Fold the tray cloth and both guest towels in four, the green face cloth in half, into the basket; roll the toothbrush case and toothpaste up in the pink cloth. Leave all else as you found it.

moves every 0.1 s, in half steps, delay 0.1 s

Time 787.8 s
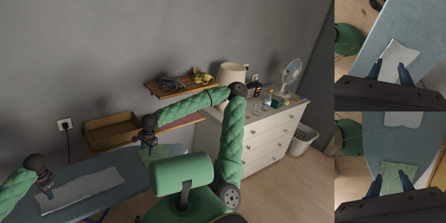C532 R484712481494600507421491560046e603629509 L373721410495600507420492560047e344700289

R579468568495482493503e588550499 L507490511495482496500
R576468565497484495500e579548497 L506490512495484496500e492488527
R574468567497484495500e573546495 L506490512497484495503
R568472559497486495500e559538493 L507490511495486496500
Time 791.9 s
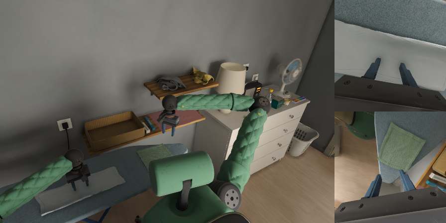C532 R512701507500600501409500542049e639647505 L397746441500600500414500450053e334696332

hold
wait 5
L501500498
L501502498
L501502498
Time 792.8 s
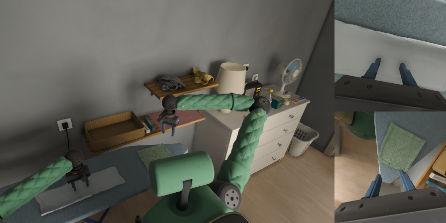C532 R512701507500600501409500542049e639647505 L397747441500600500414500450053e334696332

L501502498
L501502498
L502504497
L504504498
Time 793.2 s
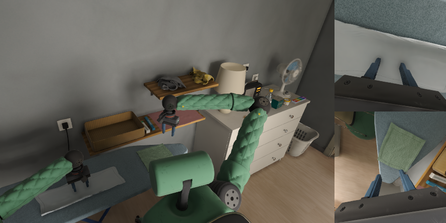C532 R512701507500600501409500542049e639647505 L397748441500600500414500450053e334697331

L503502500
L500502500
L501504498
L501504498
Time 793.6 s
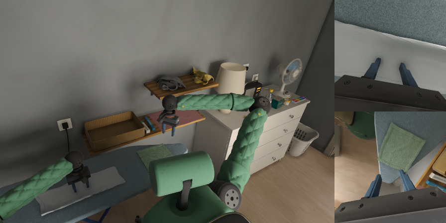C532 R512701507500600501409500542049e639647505 L397749441500600500414500450053e334697331

hold
L501504498500500500495
hold
hold
hold
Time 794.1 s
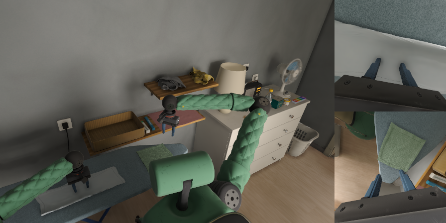C532 R512701507500600501409500542049e639647505 L397749441500600500414500450048e334697331

L501502498500500500493
hold
hold
hold
L501504498500500500494
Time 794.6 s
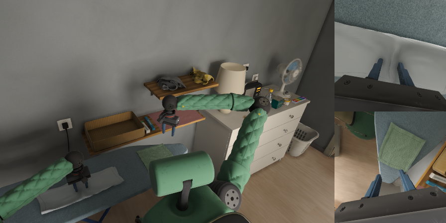C532 R512701507500600501409500542049e638647505 L397749441500600500414500450042e334697332

hold
hold
L501502498
L501502498500500500493
hold
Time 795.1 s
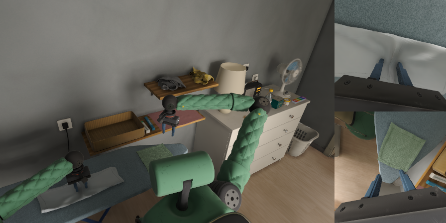C532 R512701507500600501409500542049e639647505 L397749441500600500414500450030e334697332

L501504498
hold
L501502498500500500494
hold
L501504498
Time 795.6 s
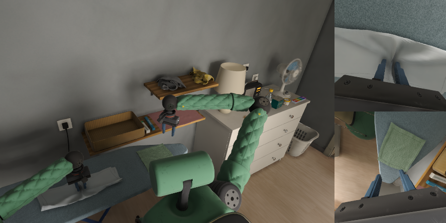C532 R512701507500600501409500542049e639647505 L397749441500600500414500450024e334697332

hold
L501504498500500500493
L501502498
hold
L501504498
L501504498500500500494
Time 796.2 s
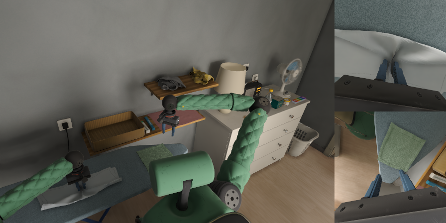C532 R512701507500600501409500542049e639647505 L397749441500600500414500450018e334697332

hold
hold
L501502498
L501502498500500500494
L501504498500500500494
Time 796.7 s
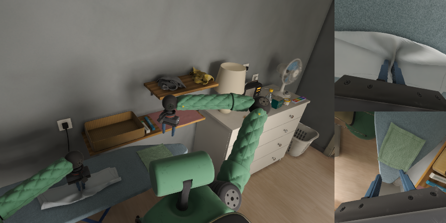C532 R512701507500600501409500542049e639647505 L397749441500600500414500450012e334697332

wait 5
L500502497
hold
L501504498500500500495
hold
hold
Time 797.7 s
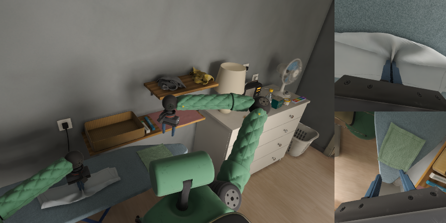C532 R513701507500600501409500542049e639647505 L397749441500600500414500450002e334697332

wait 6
L501498498
hold
hold
hold
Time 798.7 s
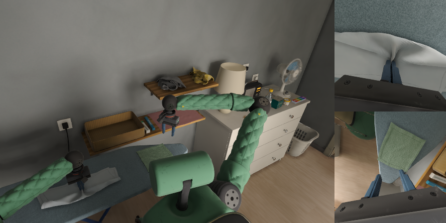C532 R512701507500600501409500542049e639647505 L397749441500600500414500450002e334697332

L501498498500500500511
hold
hold
hold
L501498498500500500507
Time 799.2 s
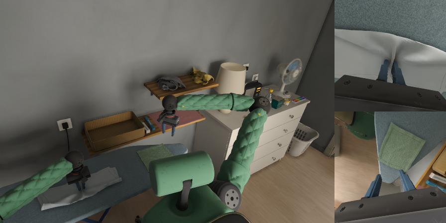C532 R512701507500600501409500542049e639647505 L397749441500600500414500450013e334697332

hold
L501498498500500500507
hold
L501498498500500500507
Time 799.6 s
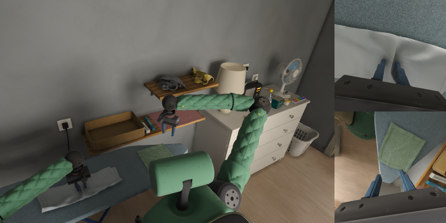C532 R512701507500600501409500542049e639647505 L397749441500600500414500450027e334697332

hold
L501498498502500501507
hold
L501498498500500500507
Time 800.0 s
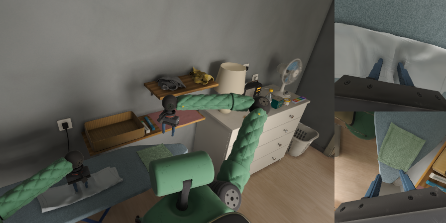C532 R512701507500600501409500542049e639647505 L397749441500600501414500450041e334697331

hold
L503498500500500500508
hold
hold
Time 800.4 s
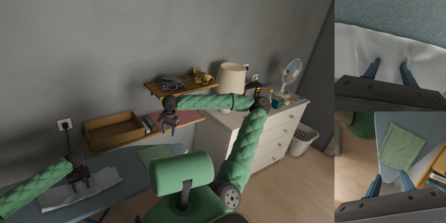C532 R512701507500600501409500542049e639647505 L397749441500600500414500450055e334697332

hold
hold
L501498498
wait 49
L502498497
L502488497
L501478498
L501470498
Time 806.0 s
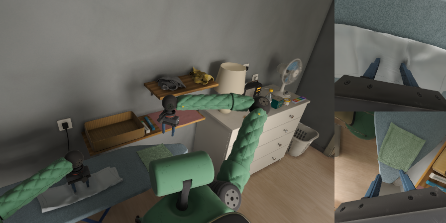C532 R512701507500600501409500542049e639647505 L397747441500600500414500450055e334697331

L501468498
L501468498
L501472498
L501480498
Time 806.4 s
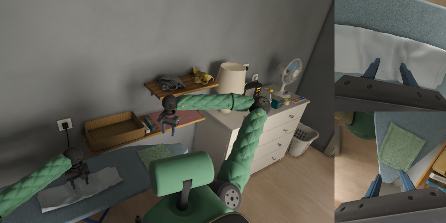C532 R512701507500600501409500542049e639647505 L397741441500600500414500450055e334695331

hold
L501496498
L501496498
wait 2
B499500500
B491500500
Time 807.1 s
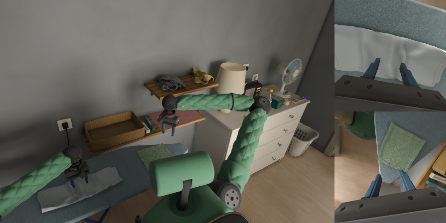C532 R512701507500600501409500542049e639647505 L397740441500600500414500450055e334695331

B477500500
B467500500
B468500500
B479500500
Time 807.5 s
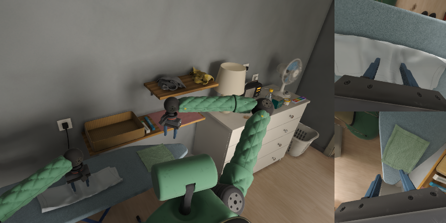C532 R518701497500600501409500542049e645647494 L402740431500600500414500450055e340695321

hold
hold
hold
hold
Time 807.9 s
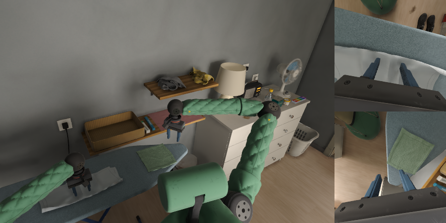C532 R519702495501600500409500542049e645647494 L403740429500600500414500450055e341695320

hold
hold
hold
hold
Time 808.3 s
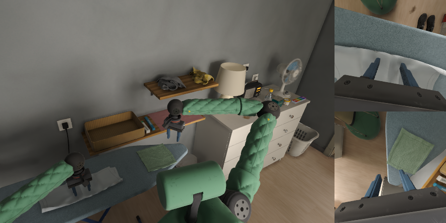C532 R520701494500600501409500542049e646647493 L404739428500600501414500450055e341695319

R490500500500504500500 L500498500502500501500
R480500497500508500504 L504496495503500502500
R462502493500512500500 L506494492508500503500
R445504492500518500506 L506492492509500505500
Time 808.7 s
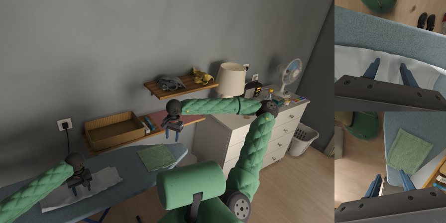C532 R516702495500600500411500546050e641645495 L404740429499600502414500450055e341695318

R432506492500524500500e421464519 L503492492511500506500
R427510493499526502500e415462517 L503494492511500506500
R428510491499528502500e415466517 L505494494509500505500
R433508490500528500500e419472515 L504494495508500506500
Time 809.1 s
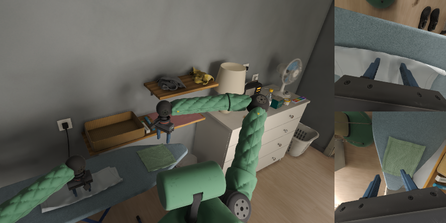C532 R503704493501600500419501559055e629638497 L405739427495600509414500450055e342695315

R440510488500528500500e422476512 L505496497506500505500
R449510487500528500500e430480508
R453512488501528498500e433482508 L503496500503500502500
R453512488501528498500e434482506
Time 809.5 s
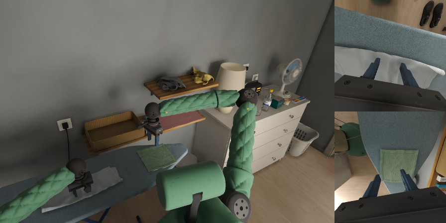C532 R489706491501600499434502575055e613632498 L405739427492599513414500450055e342695314

R453510488500528500500e432484505 L503498500502500501500
R453510488500528500500e433486503 L503498500504500501500
R452510487498528499500e432488502
R453510485498526499500e430488501 L504498498502500501500
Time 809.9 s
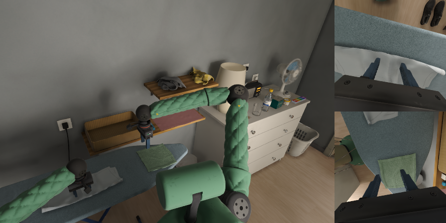C532 R478709489503600499451502587055e600627498 L405739427491598515414500450055e342695313

R453510488500526500500 L503498500503500502500
R453512488501528498500
R452512487501530498500 L503498500503500502500
R450510486500528500500
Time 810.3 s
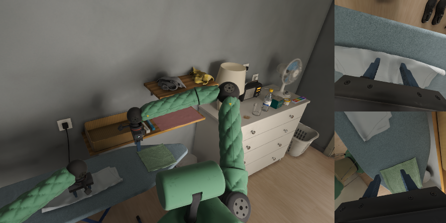C532 R467712486504600498470503595055e587624497 L405739427490598517414500450055e342695312

R453510485498528499500e431494494 L503496500502500501500
R453510488498528499500 L503496500503500502500
R452510487500528500500
R452510487501528498500 L504498498503500500500
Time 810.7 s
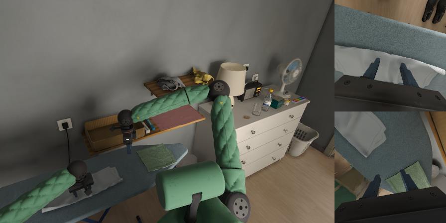C532 R456715484505600496491504600055e574621495 L405739427489598519414500450055e342695312

R453510488501528498500 L503498500504500501500
R452512487500528500500e430502488 L503498500503500502500
R452510487498528499500e430502488
R453510488498528499500e430504488 L503498500502500501500
